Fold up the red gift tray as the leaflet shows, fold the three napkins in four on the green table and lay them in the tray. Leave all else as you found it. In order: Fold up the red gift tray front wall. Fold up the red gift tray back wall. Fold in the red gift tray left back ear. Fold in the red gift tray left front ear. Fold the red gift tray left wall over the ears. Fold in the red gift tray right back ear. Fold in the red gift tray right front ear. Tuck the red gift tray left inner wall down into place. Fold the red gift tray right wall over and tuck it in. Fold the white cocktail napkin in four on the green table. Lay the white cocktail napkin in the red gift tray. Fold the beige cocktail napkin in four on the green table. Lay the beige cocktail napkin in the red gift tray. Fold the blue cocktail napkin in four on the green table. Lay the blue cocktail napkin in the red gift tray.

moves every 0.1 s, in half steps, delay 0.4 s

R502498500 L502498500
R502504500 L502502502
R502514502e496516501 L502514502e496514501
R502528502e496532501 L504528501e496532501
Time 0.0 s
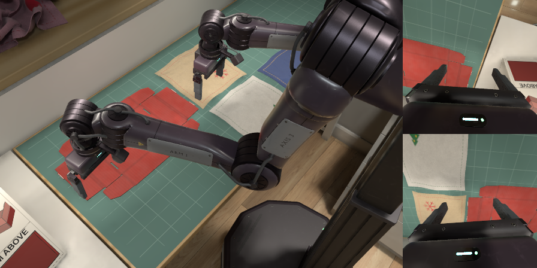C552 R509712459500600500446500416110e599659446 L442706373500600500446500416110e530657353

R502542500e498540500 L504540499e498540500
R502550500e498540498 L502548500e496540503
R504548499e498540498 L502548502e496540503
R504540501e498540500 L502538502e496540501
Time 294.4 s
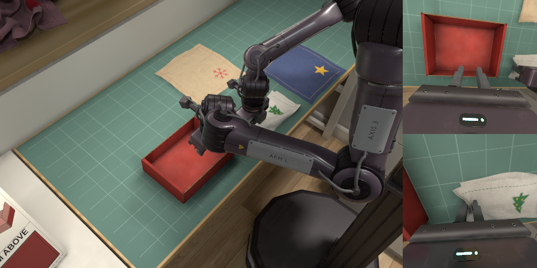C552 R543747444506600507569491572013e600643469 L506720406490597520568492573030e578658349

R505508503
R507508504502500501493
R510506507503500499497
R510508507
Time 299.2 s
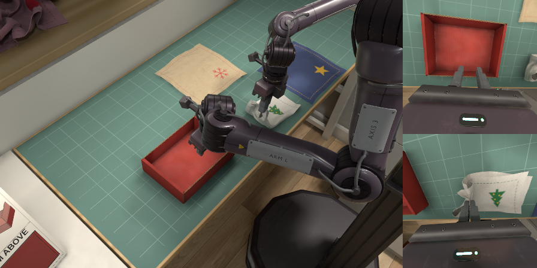C552 R554733455490599488569516570002e629645496 L506720406490597520568492573030e578658348

R523506521487500511500
R522506519487500511500
R520508518486502513500
R517508514488502509500
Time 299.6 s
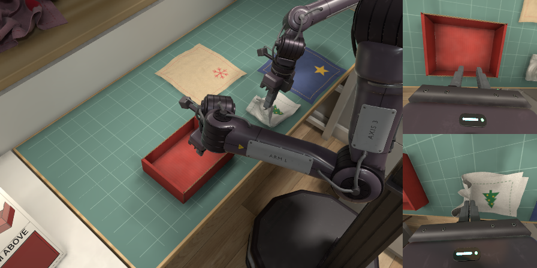C552 R558734460481596478568529567002e641644502 L506720406490597520568492573030e578658348

R513504509492500507500
R507502504
R504500502
hold
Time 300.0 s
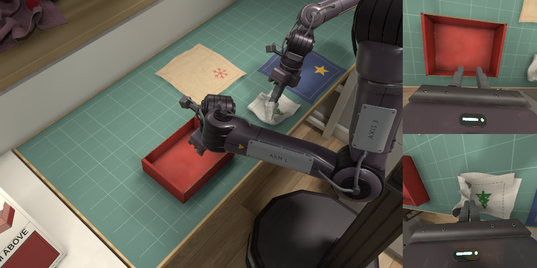C552 R563736464472591469566541563002e649642504 L506720406490597520568492573030e578658349

hold
hold
hold
R501498498
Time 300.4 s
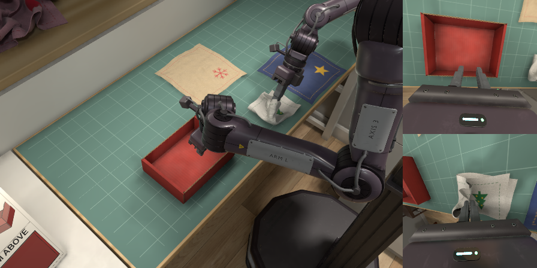C552 R564736465470590467565544562002e651642504 L506720406490597520568492573030e578658349

R500498496
hold
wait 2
R507500504496500503500
R510502507495500504500
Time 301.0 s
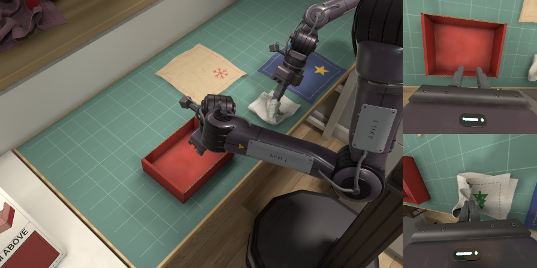C552 R564736465470590467565544562002e651642504 L506720406490597520568492573030e578658348

R514504512492500507500
R517506514489500508500
R519508515490500510500
R517510514490500510500
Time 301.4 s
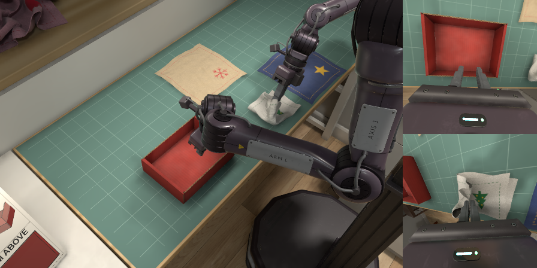C552 R564736465470589465564546561002e651642504 L506720406490597520568492573030e578658348

R519510515491500509500
R517508514491500509500
R517510514488500509500
R516510513488502509500
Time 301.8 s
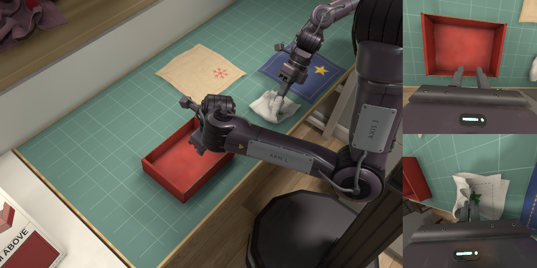C552 R568738469463583458560556557002e657640505 L506720406490597520568492573030e578658349

R517512511491502509500
R518512509493500510500
R514510508494500508500
R510508507495500504500
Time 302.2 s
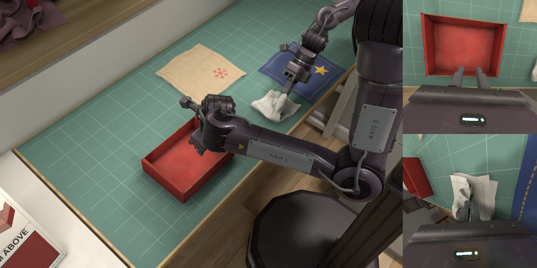C552 R572740472457577452556564552002e660640505 L506720406490597520568492573030e578658349

R505504503
hold
hold
hold
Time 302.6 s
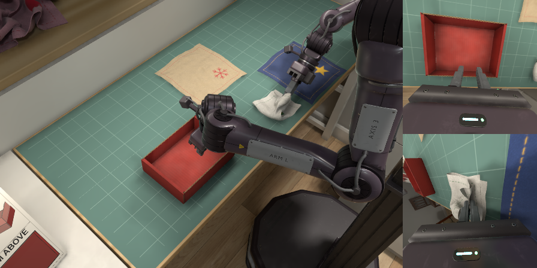C552 R574743474453572448553570549002e661640504 L506720406490597520568492573030e578658349

R503500499499500502500
R506500501497500501500
R509500500496500503500
R510500503
R510502503498500504500
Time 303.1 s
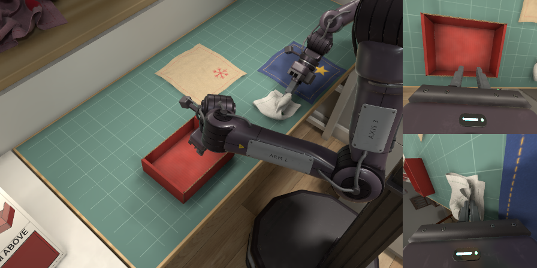C552 R575743474453571448553570548002e661640504 L506720406490597520568492573030e578658349

R509500500497500501510
R505500498498500499506
R503498499500500500511
R501496498
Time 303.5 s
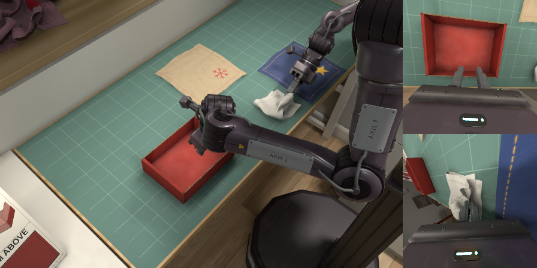C552 R576744475452570446552572547002e661640504 L506720406490597520568492573030e578658349

R504496502
hold
hold
hold
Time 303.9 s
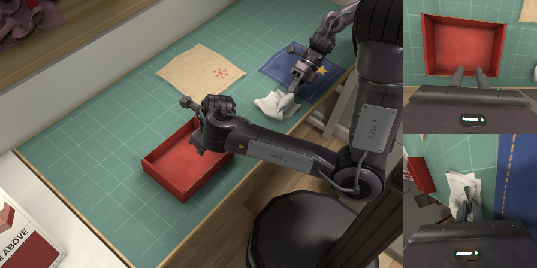C552 R577743475452569446551572546012e662640504 L506720406490597520568492573030e578658349

hold
hold
R507496504
R516492513
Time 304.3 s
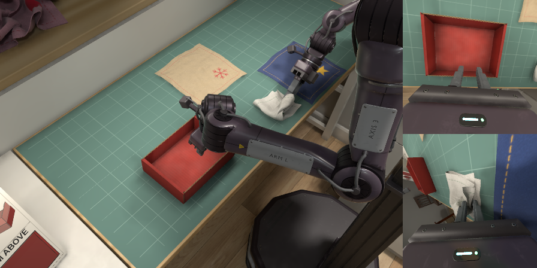C552 R577743475452569446551572546013e662640505 L506720406490597520568492573030e578658349

R523488521
R527482526
R524478527
R520476527503500499506
R516472525507500495500
R517470523509500491512
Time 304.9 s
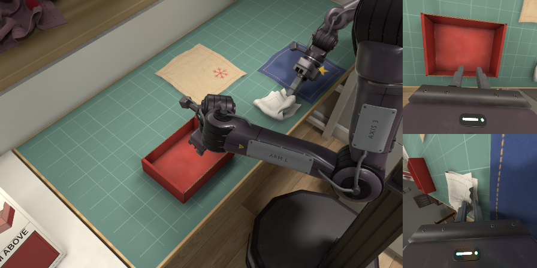C552 R580742478452569446552572546013e664638506 L506720406490597520568492573030e578658349

R515466522513500489500
R514464521517500486517
R511468517514500487500
R508476511510500490500
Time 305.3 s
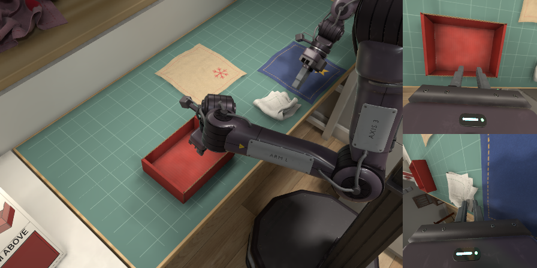C552 R585735485454572448553569549013e670631510 L506720406490597520568492573030e578658349

R504488505
hold
hold
hold
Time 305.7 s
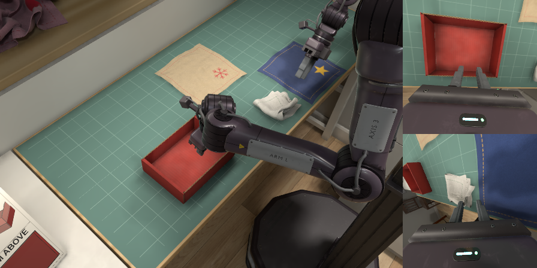C552 R588729490461581457560558555030e674625513 L506720406490597520568492573030e578658349

hold
hold
R500498496
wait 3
R491502491506498497504
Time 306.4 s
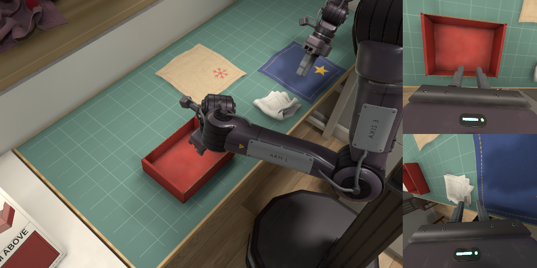C552 R588728490462582457560557556030e674625513 L506720406490597520568492573030e578658349

R483504482512498491512
R474506472517498484500
R470510468522500480517
R468512467524500481500
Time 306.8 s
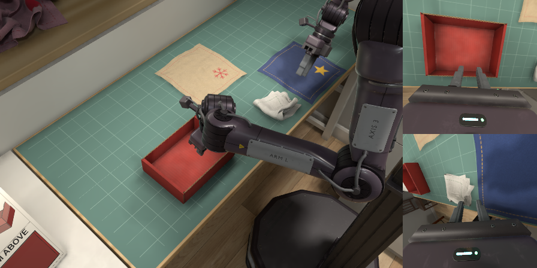C552 R588728490463583458561556557030e674625513 L506720406490597520568492573030e578658349

R471514466524498481500
R472516467522498480500
R476518469521500482500
R479524466522500480500
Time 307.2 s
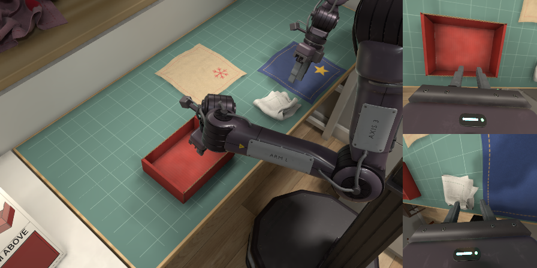C552 R581730484474592470566540564047e667630512 L506720406490597520568492573030e578658349

R479528466524500481503
R480528469521500482500
R485526474517500486500
R495516479510500494500
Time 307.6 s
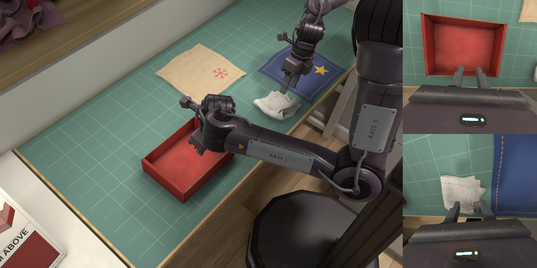C552 R575734477488598486570518569047e653637509 L506720406490597520568492573030e578658348

R509510484504500497500
R519506485
R523504483
R522506485
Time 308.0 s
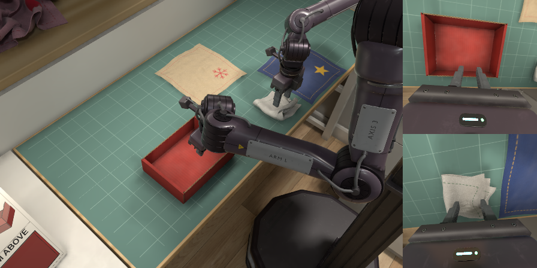C552 R571741470500600501571499571050e636644500 L505721406490597520568492573030e578658348

R519510485
R514510487
R513510489
R511510492
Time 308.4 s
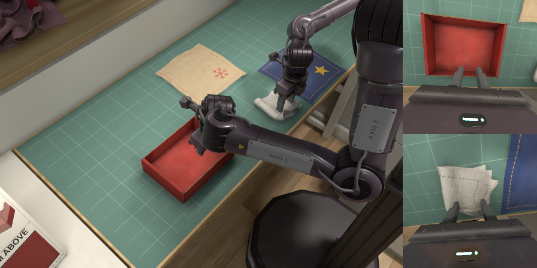C552 R574742467501600501571499571050e637645500 L506720406490597520568492573030e578658348

R508508493
hold
hold
hold
